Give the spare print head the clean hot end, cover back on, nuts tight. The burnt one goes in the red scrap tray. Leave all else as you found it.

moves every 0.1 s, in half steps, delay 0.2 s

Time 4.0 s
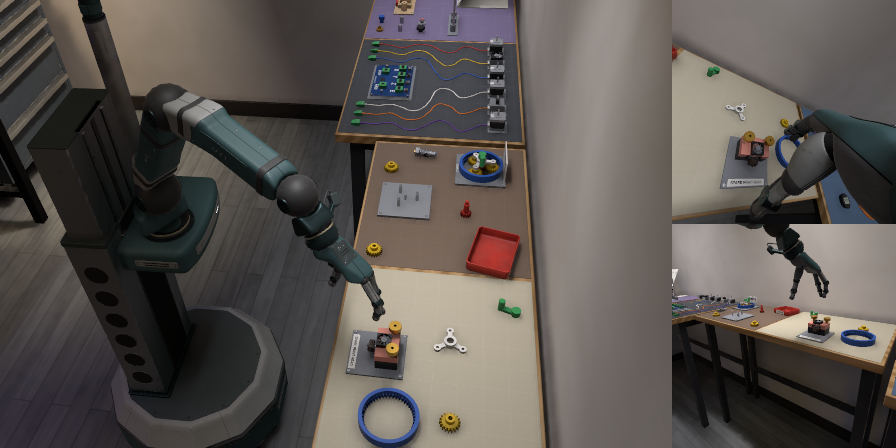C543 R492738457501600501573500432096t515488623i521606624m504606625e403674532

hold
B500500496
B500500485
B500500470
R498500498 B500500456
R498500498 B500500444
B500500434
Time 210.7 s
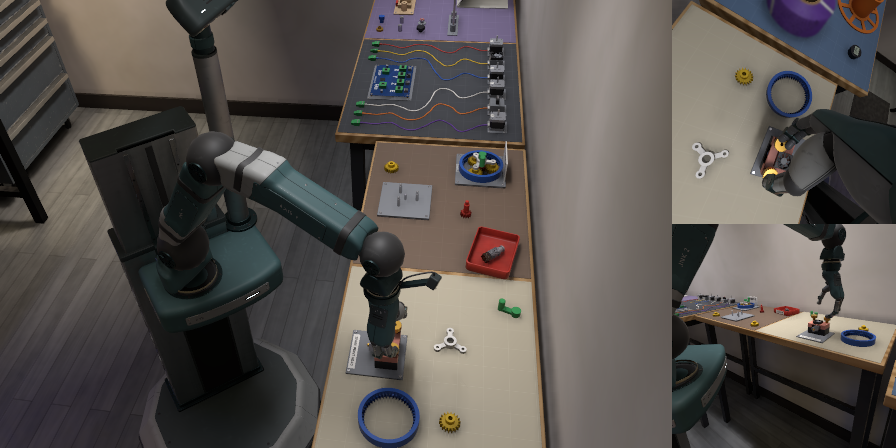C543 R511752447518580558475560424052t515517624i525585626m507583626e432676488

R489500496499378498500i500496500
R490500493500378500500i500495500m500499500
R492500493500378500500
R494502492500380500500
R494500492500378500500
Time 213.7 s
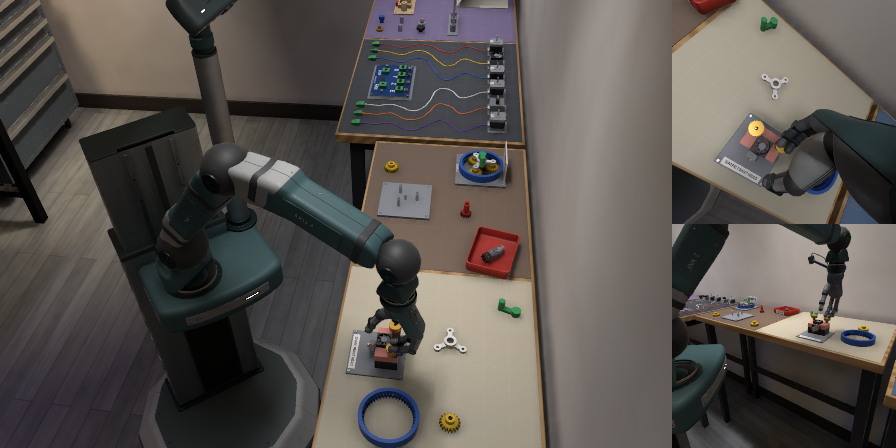C543 R505754445454581536564559450044t515517625i523575625m506576625e436678485

R510516508503624503500i501512501m501510502
R511516506503624503500
R512516503503624503500i501512501
R513518501503624503500
R514518496503624503500m502509502
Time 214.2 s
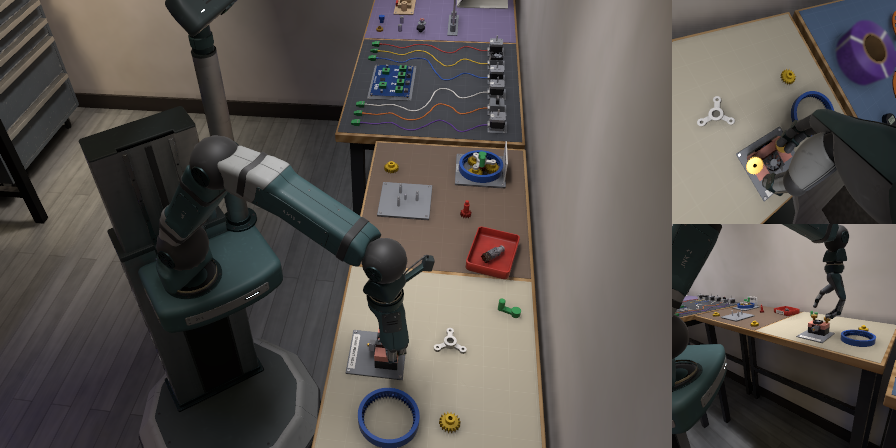C543 R510753447507580559493560420045t515517625i523576625m506577625e432676488

R513518494503624501500i502512500
R509518491501624502500
R509518491501616502500
R507518492501574502500i501513500
R505518496500528500500m501509502
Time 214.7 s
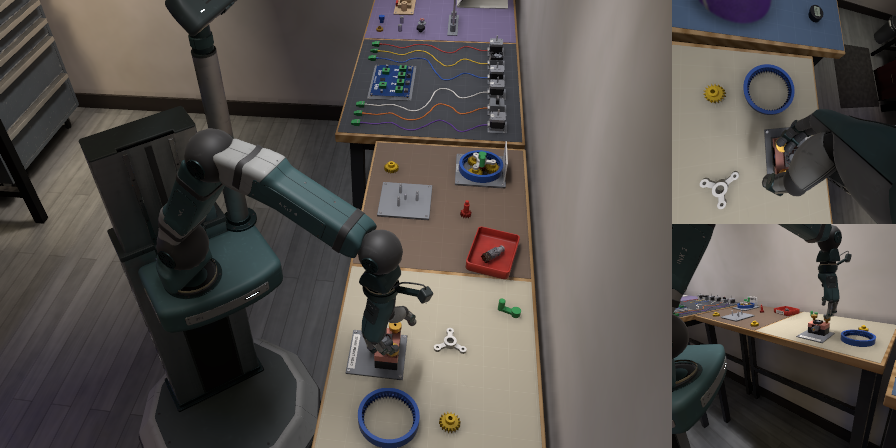C543 R514753443558580515423560479045t515517625i524577625m507577625e431675490

R504518498500508500500
hold
hold
R502504499m500509502
R500494500500492500500i501514500
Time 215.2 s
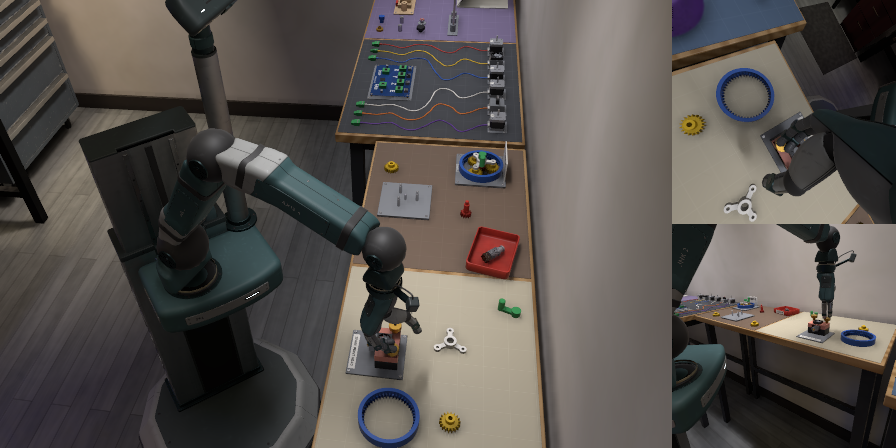C543 R514753443559580508421560489045t515517625i524576625m507577625e432675490

R497494503500452500500m500508502
R494498505499406498500i500509500m500505501
R494502505499384498500i500505500m500501500
R494502505500380500500i500502500m500499500
R492504506500378500500i501500500m500497499
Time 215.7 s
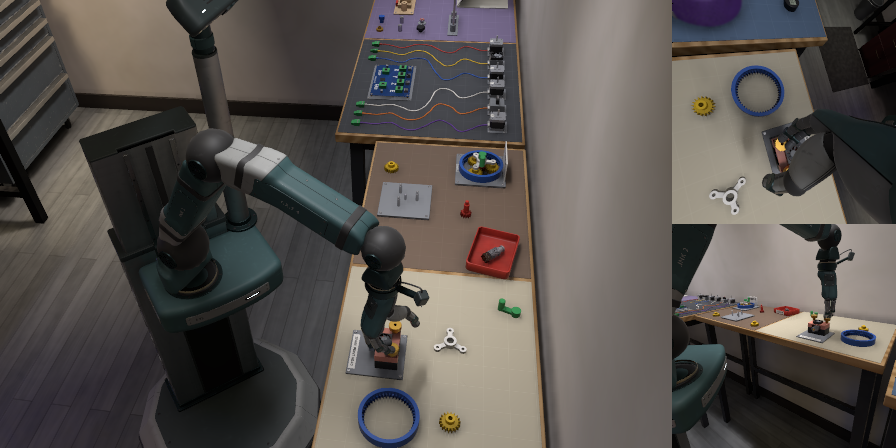C543 R513752445546580539439560448053t515517624i523586626m507585627e431675490

R491504504500378500500i501498500m500494498
R492504501500378500500i501497500m500494498
R490502498500378500500i501495500
R489500496500380500500i501496500
R489500496500378500500i500495500
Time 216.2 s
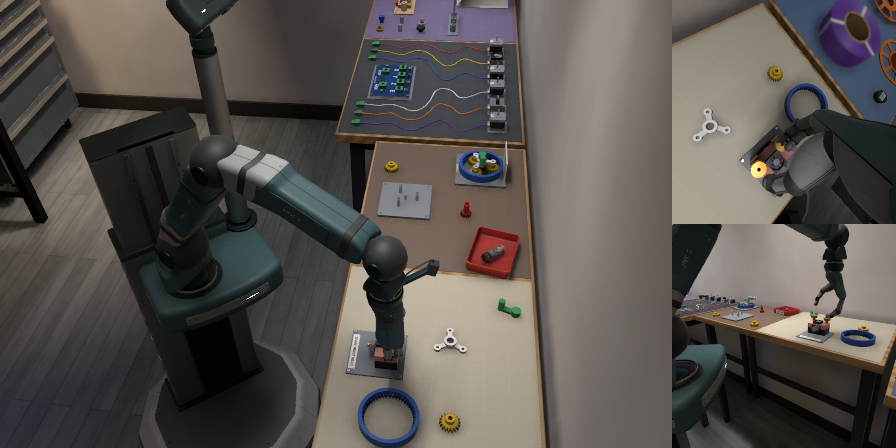C543 R509752447491580560511560421049t515517624i524583626m507579625e434677486

R492500493500378500500
R493500490500378500500i499498500
R495502489500378500500
R498500490500378500500
R500500491500380500500
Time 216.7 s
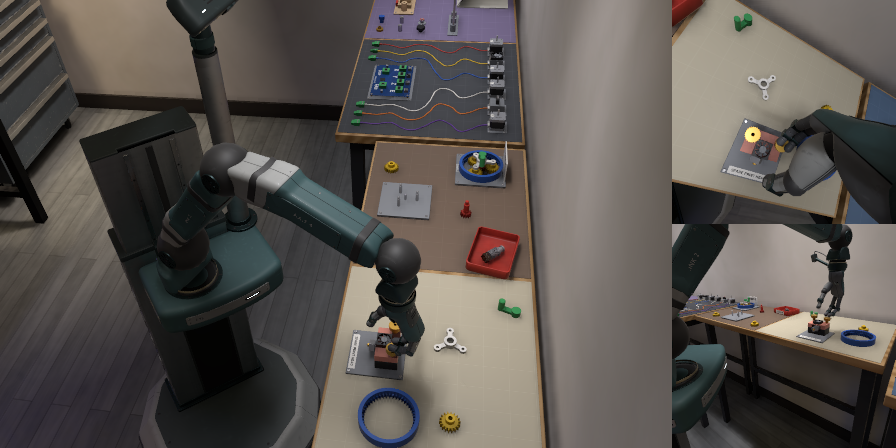C543 R505752443441580512578560484046t515517625i524578626m507578625e438680485

R502500490500378500500
R504500489500378500500
R507500490500378500500
R508500494500378500500
R509500496500380500500
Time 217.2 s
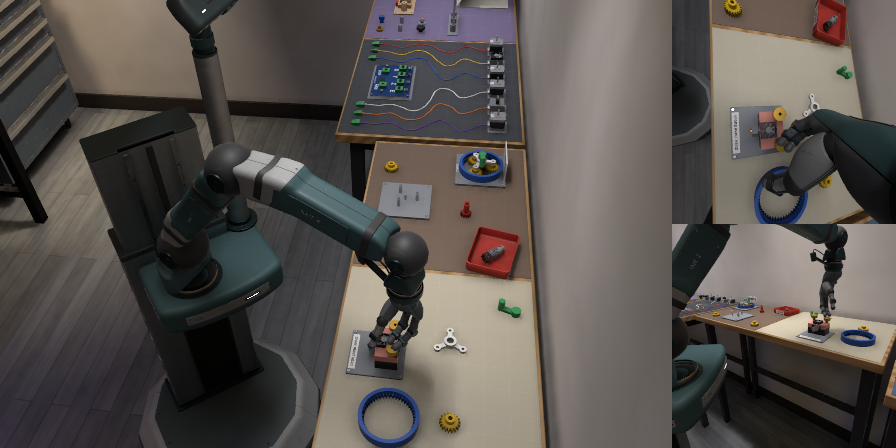C543 R506752438463580452549560563046t515517625i524578626m507578625e438679487

R510500498500378500500
R511504500500386500500
R507520497500428500500
R504534494500482500500
R495532494501546502500
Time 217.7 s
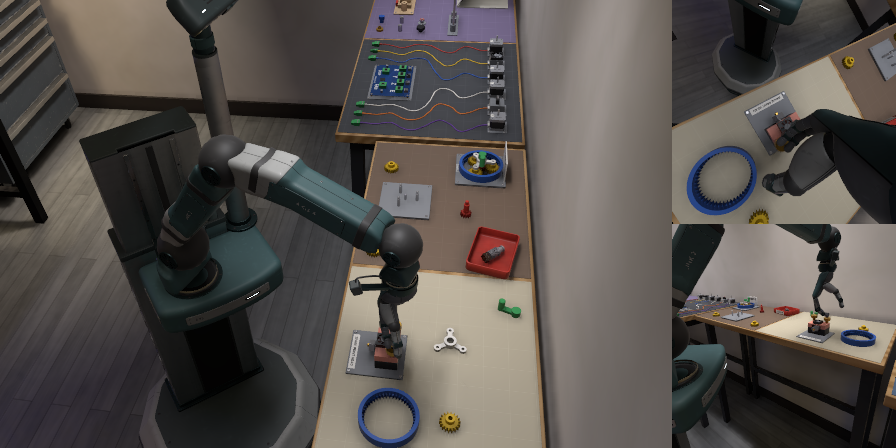C543 R511753437517580442478560576046t515517625i524578626m507578625e436677489

R493526490501594502500m500504502
R490524492500618500500i501508501m500507503
R488522492499624498500i501510502m500509504
R487522495500624500500i502512502m500511504
R486522498500624500500i502513502m501512504
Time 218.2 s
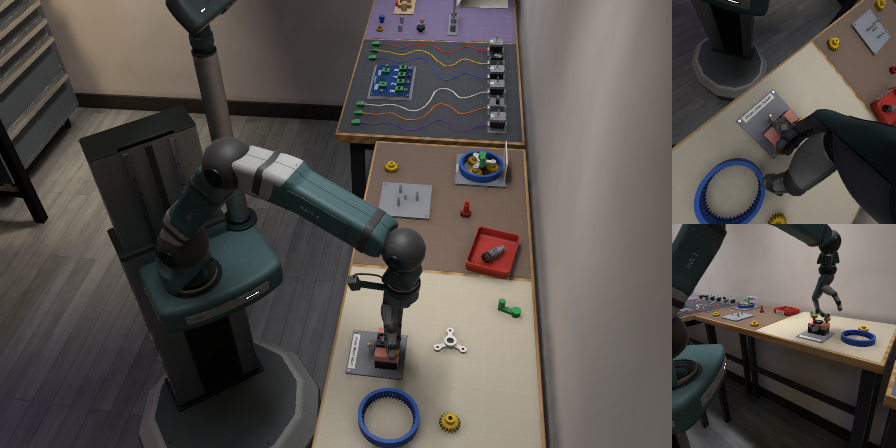C543 R507755438474580445535560572039t515517625i523570624m506571623e439679487

R486524502501626502500i502514502m501513504
R486524504503626501500i502515502m501514504
R488524508503626503500i503516502m501515504
R492524510503624503500i503517501m501516503
R497526512503624503500i503518501
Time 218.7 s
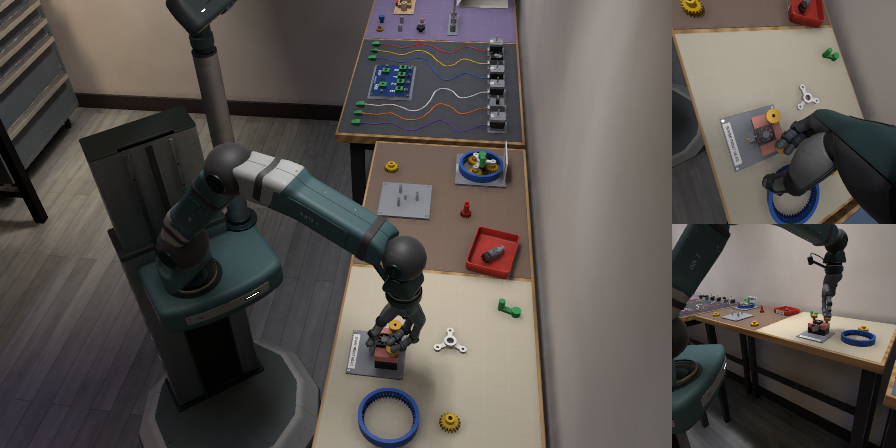C543 R505754442442581492580559509040t515517625i523572625m506572624e438679485

R499526513504624505500i503519501m500516503
R504526514504624505500m500517504
R508526514504624505500i503520500m500517504
R509528511506626504500i503521500m500517504
R511530510507624506500
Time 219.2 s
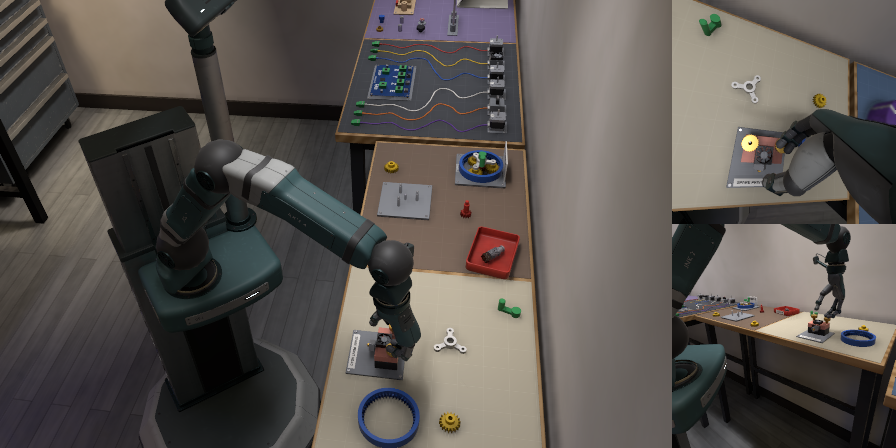C543 R507754446470582549545558432043t515517625i523573625m506575624e434677486

R512530508507624506500i503519500m501516504
R514532507507624506500i503519499
R513532505504626505500m500514504
R514534502504626505500
R513534499504626505500
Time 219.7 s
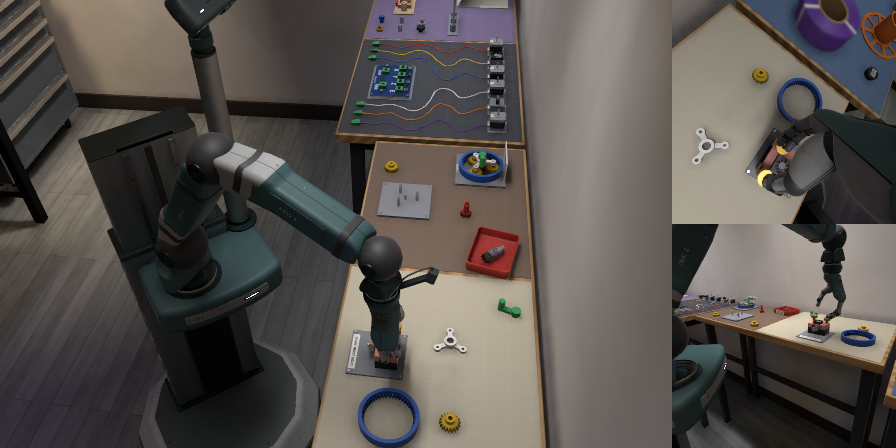C543 R512753445538580547453560435047t515517625i524578625m508579625e431675489

R512534497503618503500m498513504
R509534500502576504500m498513504
R508534503501532502500m497513504
Rm497513504
hold
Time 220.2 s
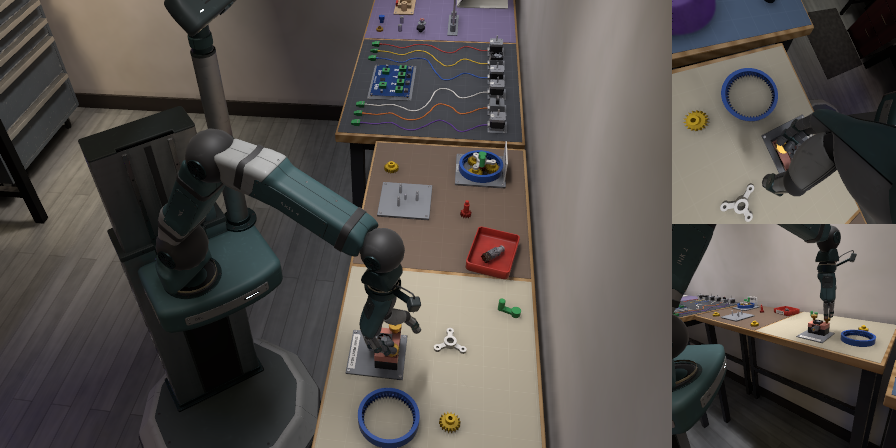C543 R514753442559580510421560488046t515517624i525577625m508578625e432675490

R509528505i501518500m497514504
R506510504
R502492504499496498500
R498490510499458498500i501515500
R494494511499414498500i500509500m498508500
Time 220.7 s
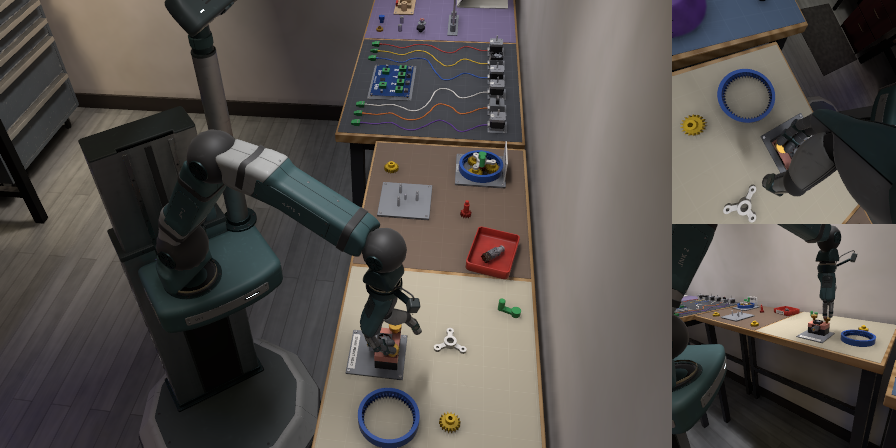C543 R515752443559580510421560487052t515517624i525584626m506582628e431675490

R494498511500394500500i499503500m499502499
R495498513500388500500i500498500m500498498
R496498515500388500500i500494500m502492498
R494496516500388500500i500490500m502491498
R491496515499386498500i499489500m502492498
